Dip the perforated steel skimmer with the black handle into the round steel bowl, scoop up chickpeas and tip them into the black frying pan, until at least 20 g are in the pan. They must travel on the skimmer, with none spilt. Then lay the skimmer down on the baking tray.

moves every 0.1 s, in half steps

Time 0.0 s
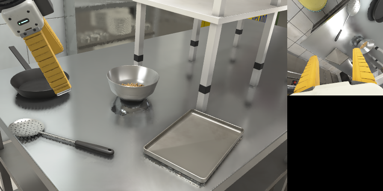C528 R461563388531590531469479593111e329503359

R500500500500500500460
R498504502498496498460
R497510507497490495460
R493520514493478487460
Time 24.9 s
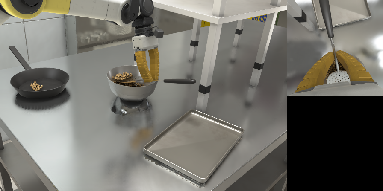C528 R513614488521594472434493425007e430532422

R512494491520500524500
R514494489522500526500
R514492489522500526500
R510494492523500528500
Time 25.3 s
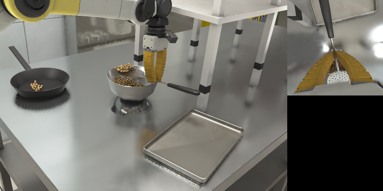C528 R516612486501599489436492424007e436532417

R505494495522500526500
R502494498519500522500
R500494500516500517500
R500496500
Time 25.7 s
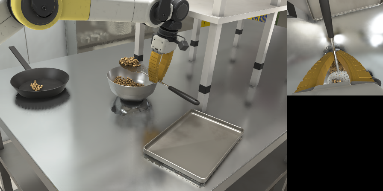C528 R517611485484599503437493422007e441535414

R500494500500502500500
R502486498492500492500
R503482497487500487500
R502486498491500488500
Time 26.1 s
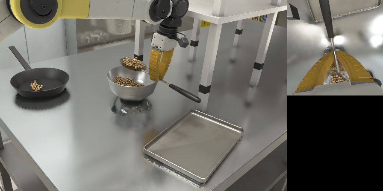C528 R517609485489599499437492423007e440534414

R500494500497500495500
R502498498
hold
hold
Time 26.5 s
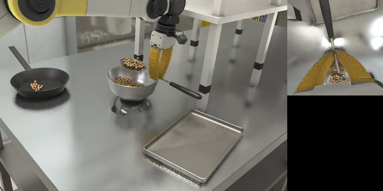C528 R517608485491600498437493423007e439533414

hold
hold
hold
hold
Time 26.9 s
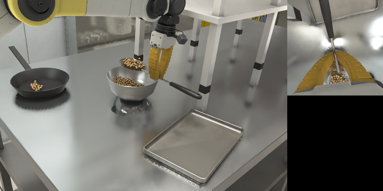C528 R517608485491600498437493423007e439533414

hold
hold
hold
hold
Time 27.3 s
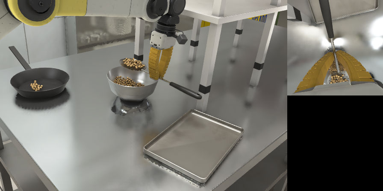C528 R517608485491600498437493423007e439533414

hold
hold
hold
R492500502
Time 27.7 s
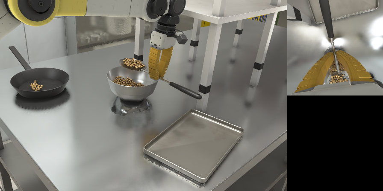C528 R517608485491600498437493423007e439533414

R484500502
R468498503498500498500
R454496504
R436496506498500498500
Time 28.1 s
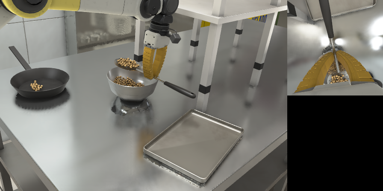C528 R511608486492600497437492423007e435528414

R422496507497500497500
R406496511497500497500
R398494510497500497500
R395496509495500497500
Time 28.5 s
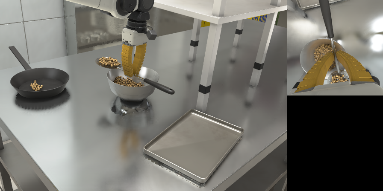C528 R492607487495600496436493423007e423516411

R393496509495498497500
R392496512495498497500
R395494509
R393494509496500499500
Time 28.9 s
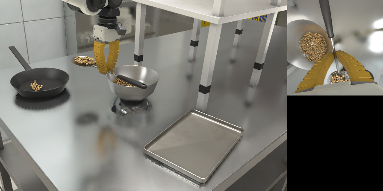C528 R470607489498600493437493423007e411508409

R396496511495500497500
R394496511
R398496510498500498500
R404496509498500498500
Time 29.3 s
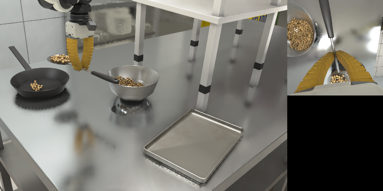C528 R447606491501600490436493423007e401503406

R414496509498500498500
R430496505498500498500
R444496504
R464498504498500500500
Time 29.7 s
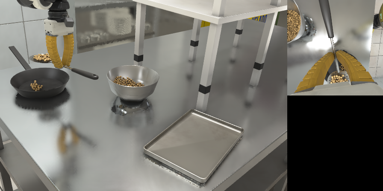C528 R432605493503599489436493423007e394501405

R478500503
R490500502
hold
hold
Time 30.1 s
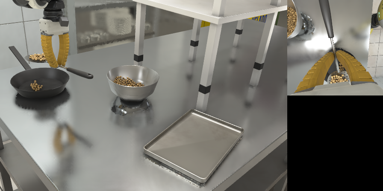C528 R429606493503599488436493423007e393501405

hold
hold
R502502502503500497500
R504508501507500492500
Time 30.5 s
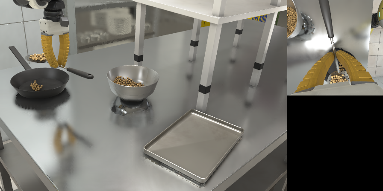C528 R429606493503599489436494423007e393500405

R505516503511500483500
R508522507515500476500
R508526508519500473500
R510530506522500470500
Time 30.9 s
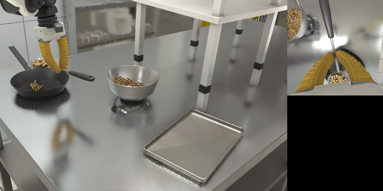C528 R430610494516599497436508423007e391499402

R507528505522500470500
R505526503520500471500
R505522503520500469500
R503518503522500470500
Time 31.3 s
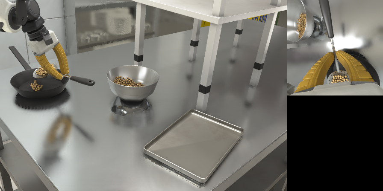C528 R432616495537592512441534427007e387498401

R500508500522500470500
R499500496520500471500
R495494497520500471500
R493492497520500471500
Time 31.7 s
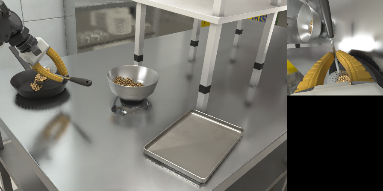C528 R432617495558577528452559435007e384498402

R493488495519500473500
R493488495517500474500
R493490495514500480500
R495494497510500488500
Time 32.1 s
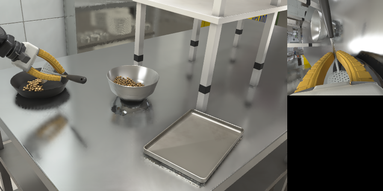C528 R430615494570562536464574443007e381499405

R500496498
hold
hold
hold
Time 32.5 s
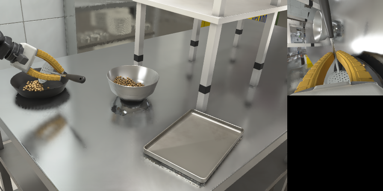C528 R430614494572558538466577445007e381499405

hold
hold
hold
hold
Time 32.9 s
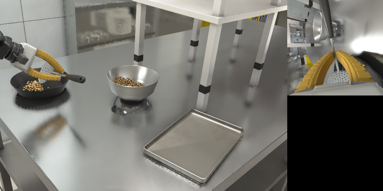C528 R430614494572558538466577445007e381499405

hold
hold
R500486500
R502470500
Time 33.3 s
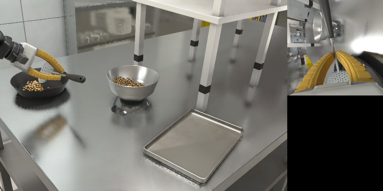C528 R430613494572559537466577445007e381499404

R507446496
R519426492503502503500
R546414475508506510500
R575416459513508520500
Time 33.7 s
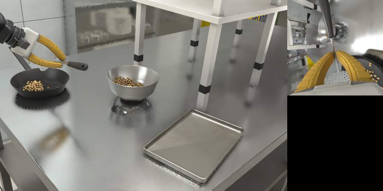C528 R435599492570561537462576447007e381493389

R596436444516512525500
R605456436516516527500
R610474432517518529500
R613486430517518531500
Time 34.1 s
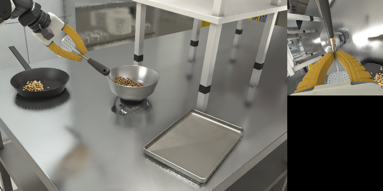C528 R456589479559571538441570461007e381489369

R613498428515520529500
R613506428510522528500
R611512430504524528500
R611518430502526528500
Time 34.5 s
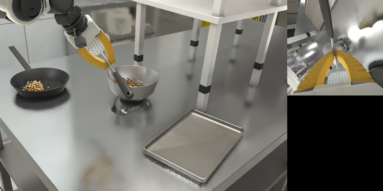C528 R477589466549579537423559475007e384490369

R613526430500526529500
R609530430497526525500
R609534430494528526500
R608538431493528524500
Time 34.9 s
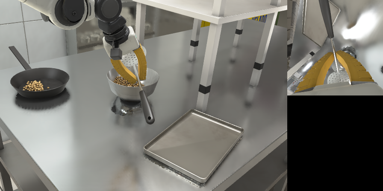C528 R504595449536589528408539493007e399492376

R609542430491530523500
R608542431488530521500
R604544434486528521500
R601544437486528520500
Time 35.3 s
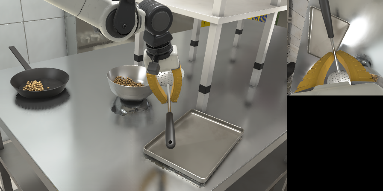C528 R524603436525595517403524509007e420501382

R590542443487526515500
R575536452488522511500
R550524466491516506500
R530514479495510503500
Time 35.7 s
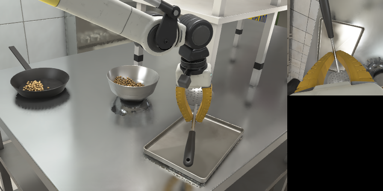C528 R543612424515599504404514525007e436512385

R512504491
hold
hold
hold
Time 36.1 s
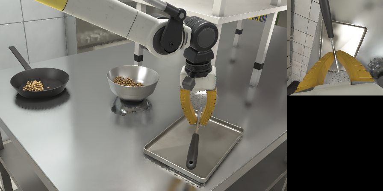C528 R544613423515599503405514527007e437513385

hold
R502508502497500505500
R502520502494500512500
R507538503492500520500
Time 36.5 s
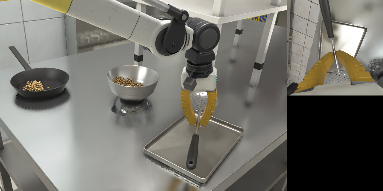C528 R545615423512599501404511526007e440516386

R508550500491500525500
R510556500491500525500
R508554500492500520500
R504546499495500513500
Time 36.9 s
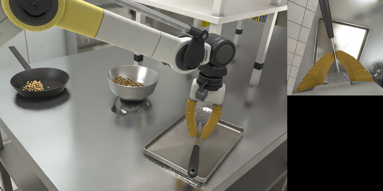C528 R547626423495600495404496526007e451529390

R502538500496500509500
R500532500
R500524502498500502500
R500516500
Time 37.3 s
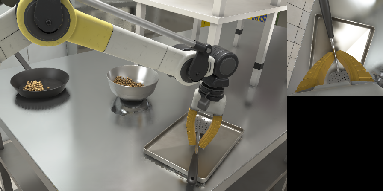C528 R547633423491599493404493526007e455536391

R500510500500500500525
hold
hold
hold
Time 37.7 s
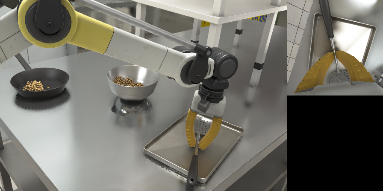C528 R547634423490599493404493526008e455536391

hold
hold
hold
hold
R500488500500500500540
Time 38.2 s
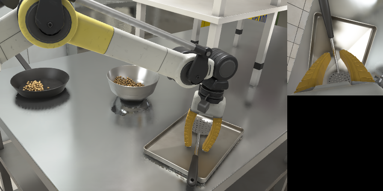C528 R547635423490599493404493526032e455536391

R500474500500500500540
R496450499503500493540
R491430496506500482540
R482414494511500469540
